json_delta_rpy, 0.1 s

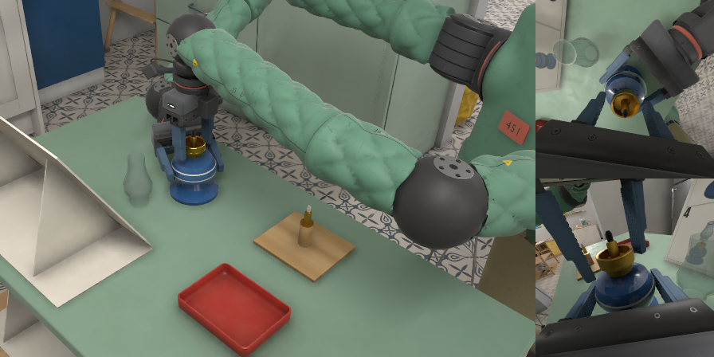R 674 -363 56, 23 96 -17, 97 -23 0, 88. L 672 -368 109, 0 0 -100, -95 -32 0, 64. Camera 1161 485 761, -50 -63 -59, -81 58 6

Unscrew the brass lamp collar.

{"right": {"grip": 0.67}, "left": {"position": {"x": -0.3, "y": -0.1, "z": -0.2}, "rotation": {"roll": -0.4, "pitch": 0.2, "yaw": -0.9}}}
